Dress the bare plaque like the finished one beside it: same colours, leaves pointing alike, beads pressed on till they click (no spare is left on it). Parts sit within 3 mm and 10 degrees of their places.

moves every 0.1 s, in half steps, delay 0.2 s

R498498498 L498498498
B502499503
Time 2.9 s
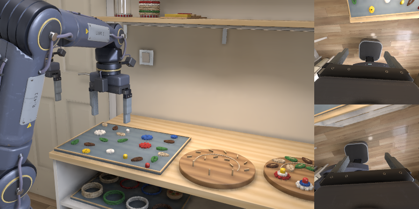C517 R468579466500600500584500445110e444510392 L402580525500600500584500445110e334510488

B506497511
R500500500 L500500500 B512495523
B518492534
B523490545
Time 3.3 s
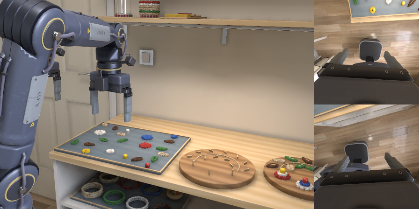C517 R468579471500600500585500448110e447510396 L401580527500600500585500448110e335510488

B528488553
B533487562
B537486569
B538485572
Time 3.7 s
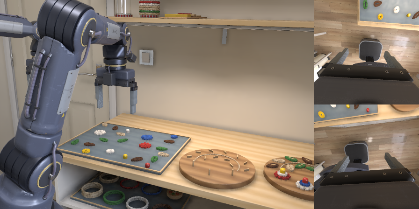C517 R469579494500600500592500462110e460510417 L394580539500600500593500462110e335510490

B541484577
B541484578
B542484578
B541484577
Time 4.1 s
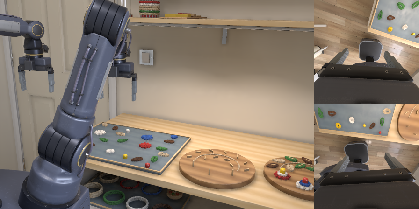C517 R465579527500600500599500484110e473510449 L381580554500600500599500484110e334510492

B538485572
B536486569
B533487563
B529488554
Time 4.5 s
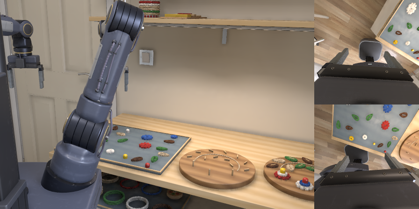C517 R455579554500600500600500503110e478510475 L367580564500600500600500504110e334510494

B524490545
B517492534
B511495523
B506497512
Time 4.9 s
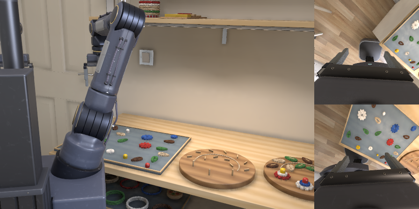C517 R443579573500600500598500519110e478510501 L355580570500600500598500519110e333510495

hold
hold
hold
hold
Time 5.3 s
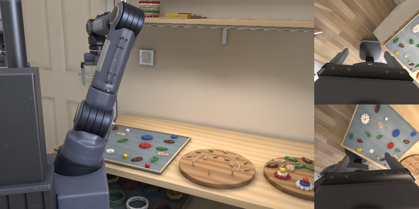C517 R440579577500600500598500522110e477510508 L353580570500600500598500522110e332510495

R500502498500498500460
R495516497500490500460
R491536495500480500460
R487566494500464500460
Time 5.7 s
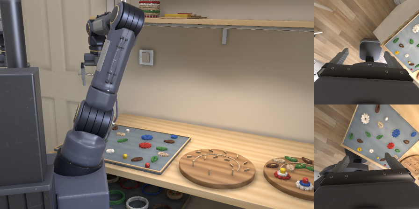C517 R440579577500600500597500523110e477510508 L353580570500600500598500522110e333510496

R483592493500450500460
R479608494500442500460
R476610492500440500466
R476612492502440502500
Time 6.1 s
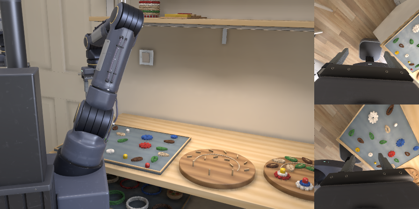C517 R437596576500600499586500551070e476511512 L353580570500600500598500522110e333510496

R478612492502440502500
R478608492500440500500
R478600492500444500500
R483586493500454500500
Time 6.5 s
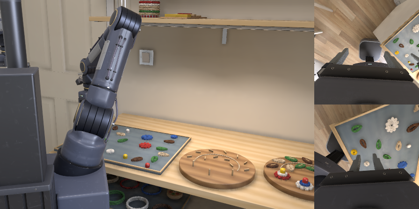C517 R432623574500600499550500587036e473515530 L353580570500600500598500522110e333510496

R487566494502464500500
R491542495502476502500
R493526495500484502500
R498512498500492500500
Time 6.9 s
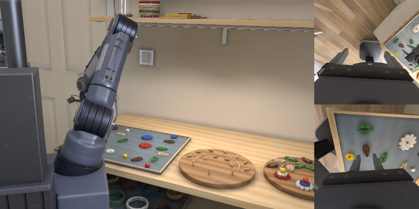C517 R428639573500600500524500597036e469521542 L353580570500600500598500522110e333510496

hold
hold
hold
hold
hold
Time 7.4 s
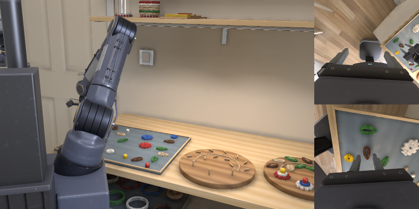C517 R428640573500600500520500598036e469522544 L353580570500600500598500522110e333510496

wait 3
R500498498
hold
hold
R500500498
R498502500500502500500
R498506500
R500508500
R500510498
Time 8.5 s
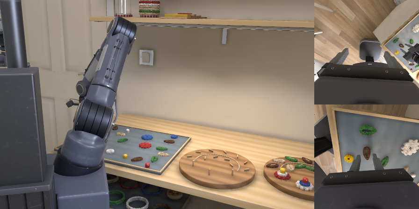C517 R428641574500600500521500598036e469522544 L353580570500600500598500522110e332510496

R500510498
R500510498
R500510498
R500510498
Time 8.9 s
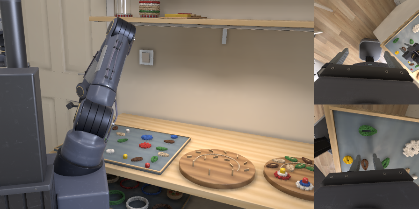C517 R428643574500600500521500598036e468523546 L353580570500600500598500522110e333510496

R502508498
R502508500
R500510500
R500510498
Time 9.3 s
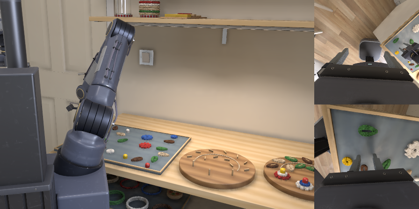C517 R428646574500600500521500598036e467524548 L353580570500600500598500522110e333510496

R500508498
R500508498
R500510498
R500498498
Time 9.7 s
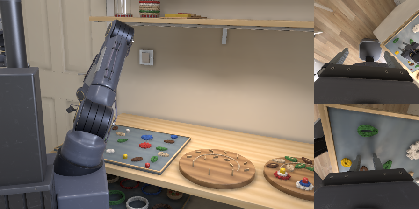C517 R428648574500600500521500598036e466525549 L353580570500600500598500522110e333510496

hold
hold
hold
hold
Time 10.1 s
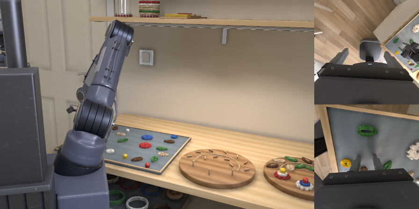C517 R428648574500600500521500598036e466525549 L353580570500600500598500522110e333510496

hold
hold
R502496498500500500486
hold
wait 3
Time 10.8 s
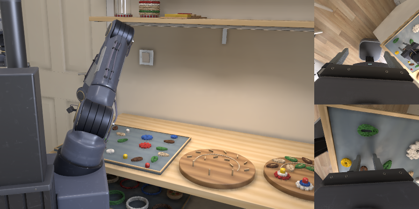C517 R428647573500600500521500598034e466525549 L353580570500600500598500522110e333510496

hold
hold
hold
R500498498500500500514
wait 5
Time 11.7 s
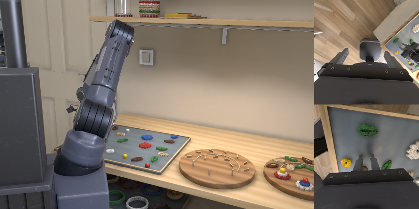C517 R428647573500600499521501598022e466525549 L353580570500600500598500522110e333510496

R500492500
R500480500
R500466498
R500458498
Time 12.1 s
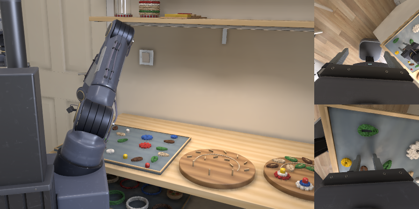C517 R428646574500600499521501598036e467524548 L353580570500600500598500522110e333510496

R500462498
R500472498
R500484498
hold
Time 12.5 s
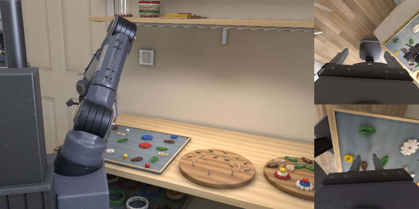C517 R428639574500600500521500598036e469521543 L353580570500600500598500522110e333510496

hold
hold
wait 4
R516500489502502500500
R535500480
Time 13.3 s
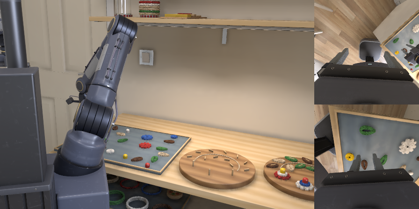C517 R428637574500600499521501598036e470521542 L353580570500600500598500522110e333510496

R554500470500504500500
R563506467500506500500
R548526475500506500500
R522544488
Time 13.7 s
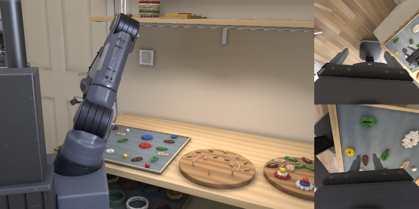C517 R436638569500600500523500597036e474518535 L353580570500600500598500522110e332510496

R507542495
R502528498
R500514498
R500506498500500500486
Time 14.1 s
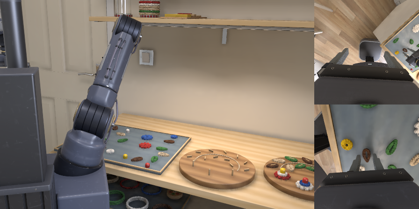C517 R441645567500600500525500597036e474520539 L353580571500600500598500522110e333510496

hold
hold
hold
hold
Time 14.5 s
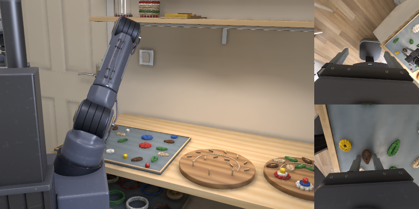C517 R441647567500600500525500597027e473522542 L353580570500600500598500522110e332510496

hold
R500498498500500500494
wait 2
R500480498
R504458497502504500500
R523432492502516500500
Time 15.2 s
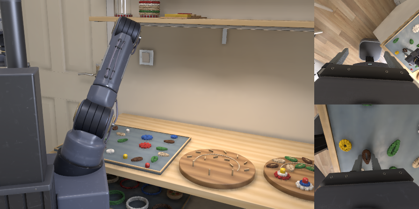C517 R441646567500600500525500597026e474521540 L353580571500600500598500522110e333510496

R547422488500532500500
R574434481498554500500
R594456478498570500500
R601472476500574500500
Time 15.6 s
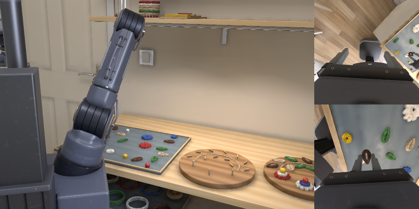C517 R448633565500600501542500591026e477515526 L353580570500600500598500522110e333510496

R603480474500574498500
R605482473500576498500
R605482475500578500500
R601482476500576500500
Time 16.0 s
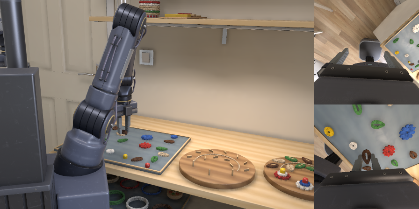C517 R474626560500600500588500548026e478511506 L353580570500600500598500522110e333510496

R603484474500576498500
R603482474500574498500
R605482475500576498500
R603482476500576498500
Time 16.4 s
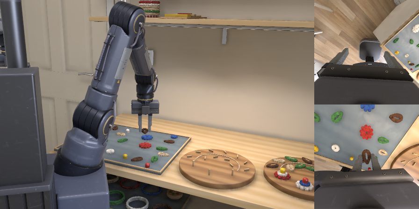C517 R493623556500600500600500500026e477510502 L353580571500600500598500522110e333510496

R603484474500576500500
R601484474500574500500
R601482474500574500500
R597482477500572498500
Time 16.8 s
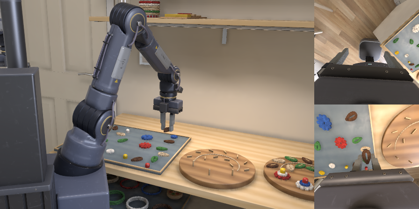C517 R519619550500600500579501439026e479510505 L353580570500600500598500522110e333510496

R594484478500568498500
R578486480500558500500
R564488483500546500500
R541492489500530498500
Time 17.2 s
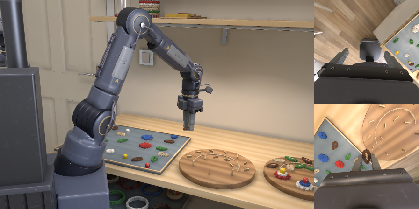C517 R539616546499600500540500408026e484513512 L353580571500600500598500522110e333510496

R525494492500520498500
R511496494
hold
hold
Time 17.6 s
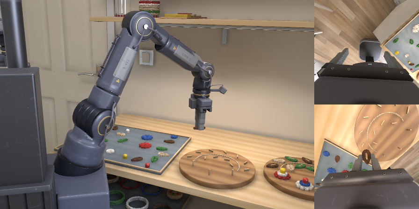C517 R545615544500600500524500403026e486515514 L353580571500600500598500522110e333510496

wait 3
R498496498
hold
R498498498
hold
